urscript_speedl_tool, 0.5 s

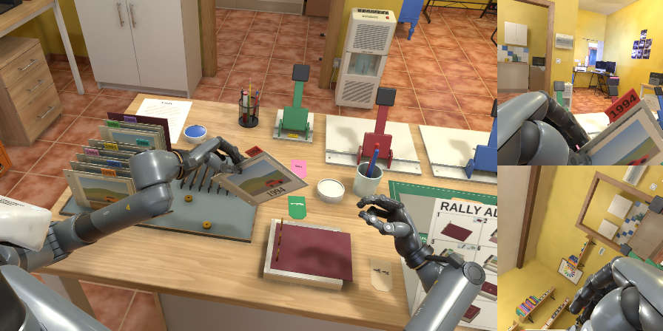R 274 611 566, -95 -26 15, 21 -20 96, 13, tips 17 32 123, 25 62 124, 6 62 125, -13 40 67. L -10 592 677, 76 64 6, -18 30 -94, 0, tips 16 -41 123, 24 -56 124, 6 -56 124, -14 -42 56. Base. Camera 870, 2 65 76, 100 -3 0

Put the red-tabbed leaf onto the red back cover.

speedl(in_tool([0.000, 0.000, 0.000, 0.00, 0.00, 0.00]), a=5) # right
rq_move(219) # right
set_thumb([0.000, 0.000, 0.000]) # right
set_index([0.000, 0.000, 0.000]) # right
set_middle([0.000, 0.000, 0.000]) # right
set_ring([0.000, 0.000, 0.000]) # right
speedl(in_tool([0.170, 0.111, 0.073, 0.01, 0.07, -0.12]), a=5) # left
rq_move(255) # left
set_thumb([0.000, 0.000, 0.000]) # left
set_index([0.000, 0.000, 0.000]) # left
set_middle([0.000, 0.000, 0.000]) # left
set_ring([0.000, 0.000, 0.000]) # left
set_base([0.000, 0.000, 0.000])
